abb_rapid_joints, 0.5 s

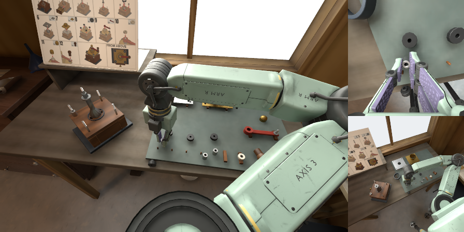R joints 56 106 -75 138 -68 88 97, 520 87 38, -1 0 -100, -24 -97 0, 13. Torso joints 618. Base. Camera 234 10 486, 66 9 -75, 13 -99 0
MoveAbsJ [56.2,105.8,-75.2,137.7,-68.3,87.9,97.1], vmax, fine, tool0;
g_MoveTo 12.8;
Set_torso [618.5];
Set_base [0.0,0.0,0.0];

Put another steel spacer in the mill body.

MoveAbsJ [43.7,108.2,-69.0,131.3,-62.4,92.7,86.9], vmax, fine, tool0;
g_MoveTo 0.0;
Set_base [-0.1,0.2,0.0];
